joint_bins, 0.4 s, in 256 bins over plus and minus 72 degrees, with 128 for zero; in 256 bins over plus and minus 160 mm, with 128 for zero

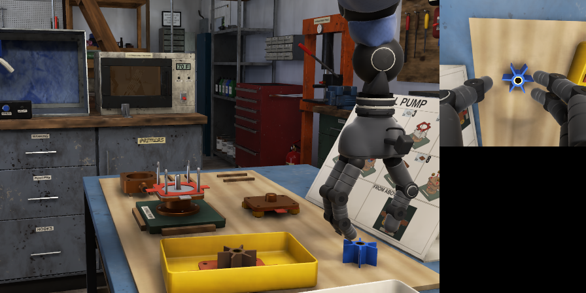R joints 116 45 -127 106 -68 12 -20, 749 -335 76, 0 0 -100, -98 22 0, 62, tips 0 -43 176, 15 41 178, -15 41 178. Torso joints 657. Base. Camera 152 -927 331, 47 87 -16, 88 -47 1

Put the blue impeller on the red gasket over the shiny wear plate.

124 127 128 127 130 125 128 104 128 128 128 128 128 128 128 128 128 128 128 128 128
